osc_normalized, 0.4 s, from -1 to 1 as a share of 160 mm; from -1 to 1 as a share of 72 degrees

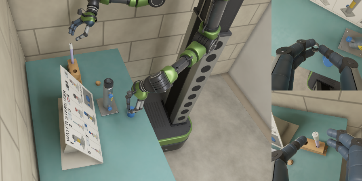R 612 -120 264, 70 33 -63, 42 -91 0, 40, tips 0 -29 145, 12 28 146, -12 28 146. L 406 338 167, 35 19 -92, 36 -93 -6, 5, tips 0 12 145, 12 -11 146, -12 -11 147. Camera 675 982 1174, -25 -58 -78, -96 25 12

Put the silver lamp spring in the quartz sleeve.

[0.000, 0.000, 0.000, 0.000, 0.000, 0.000, 0.36, 0.000, 0.000, 0.000, 0.000, 0.000, 0.000, 0.000, 0.000, 0.000, 0.217, -0.405, 0.374, -0.020, 0.056, -0.024, 1.00, 0.000, 0.000, 0.000, 0.000, 0.000, 0.000, 0.000, 0.000, 0.000]
